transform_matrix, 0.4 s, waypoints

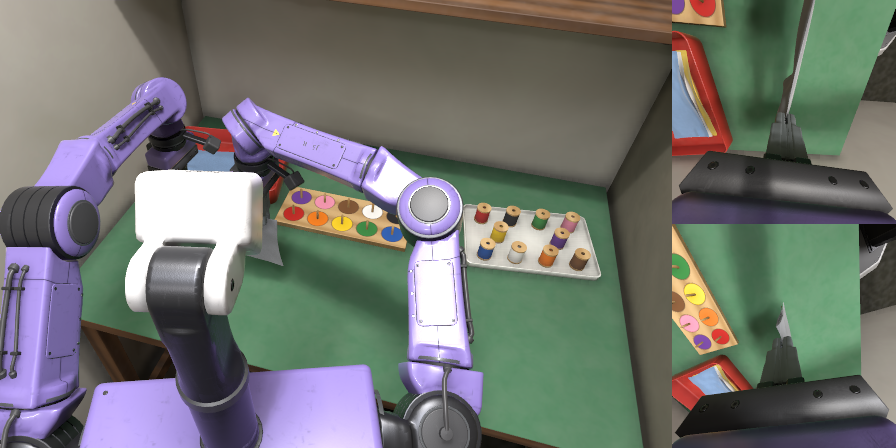R 534 -13 995, 0 0 -100, -89 46 0, 2. L 619 148 995, 0 0 -100, -89 46 0, 2. Base. Camera -194 -85 1699, 70 -7 -71, -9 -100 2
right matrix: -0.456 -0.890 -0.002 0.534 -0.890 0.456 0.001 -0.013 0.000 0.002 -1.000 0.995; gripper: 0.002
left matrix: -0.455 -0.890 -0.004 0.619 -0.890 0.455 -0.003 0.148 0.005 0.002 -1.000 0.995; gripper: 0.002
base: 0.000 0.000 0.000

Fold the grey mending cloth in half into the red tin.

right matrix: -0.461 -0.887 0.001 0.534 -0.887 0.461 0.007 -0.015 -0.006 0.002 -1.000 0.995; gripper: 0.000
left matrix: -0.461 -0.887 -0.004 0.619 -0.887 0.461 -0.002 0.147 0.004 0.003 -1.000 0.995; gripper: 0.000
base: 0.036 0.000 -0.003
